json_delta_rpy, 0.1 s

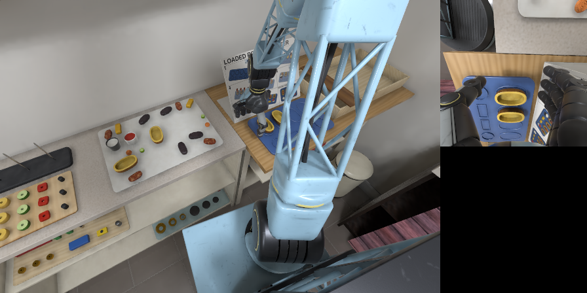R 526 -163 89, 1 -1 -100, 99 12 1, 114, tips 0 -70 175, 30 68 178, 0 68 178, -30 68 178. Camera 8 178 762, 54 -20 -82, -35 -94 0

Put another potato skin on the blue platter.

{"arm": {"position": {"x": 0.9, "y": 24.6, "z": 0.3}, "rotation": {"roll": 0.3, "pitch": 0.1, "yaw": -0.4}, "grip": 0.76}}
